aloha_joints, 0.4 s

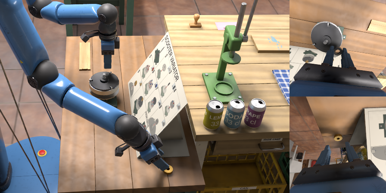R joints 36 19 66 26 -62 -53, 582 -471 74, 55 9 -83, -16 99 0, 48. L joints -35 11 98 0 -109 34, 423 -22 148, 0 0 -100, 2 100 0, 27. Torso joints 830. Base. Camera 357 -1367 1169, 12 74 -66, 99 -12 6
[-0.608, 0.191, 1.707, -0.004, -1.900, 0.589, 0.28, 0.628, 0.336, 1.150, 0.462, -1.087, -0.924, 0.51, 0.830, 0.000, 0.000, 0.000]

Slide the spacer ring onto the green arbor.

[-0.705, 0.228, 1.656, 0.005, -1.884, 0.691, 0.00, 0.628, 0.335, 1.152, 0.461, -1.088, -0.923, 0.51, 0.830, 0.000, 0.000, 0.000]
